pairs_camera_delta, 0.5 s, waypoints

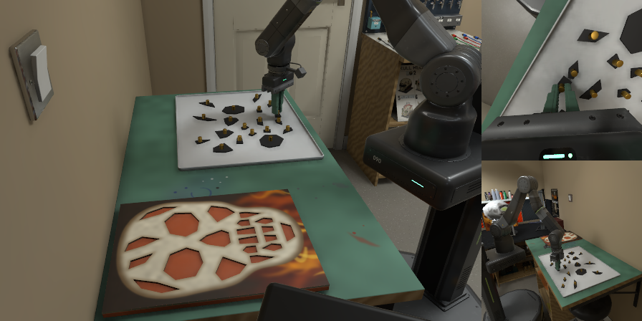R 119 -168 1333, 1 86 51, -65 39 -65, 11. Base. Camera 571, 0 -86 -51

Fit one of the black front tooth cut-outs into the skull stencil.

position x=-14 y=+3 z=-81 rotation rx=-0.1 ry=-9.8 rz=-5.6 grip=-10 | base forward=+0 left=+0 turn_left=+0.0
